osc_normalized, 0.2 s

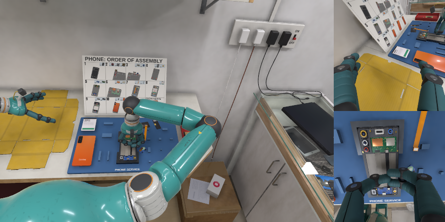R 440 -225 34, 0 -1 -100, -7 -100 1, 0, tips 0 -6 129, 12 4 130, -12 4 130. L 580 127 155, 43 -75 -50, -90 -40 -18, 126, tips 0 75 145, 12 -74 147, -12 -74 147. Base. Camera -247 -166 849, 73 -21 -65, -19 -98 11

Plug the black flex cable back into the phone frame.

[0.003, 0.001, -0.052, 0.000, 0.000, 0.000, 1.00, 0.000, 0.000, 0.000, 0.000, 0.000, 0.000, 0.000, 0.000, 0.000, 0.000, 0.000, 0.000, 0.000, 0.000, 0.000, -1.00, 0.000, 0.000, 0.000, 0.000, 0.000, 0.000, 0.000, 0.000, 0.000, 0.000, 0.000, 0.000]
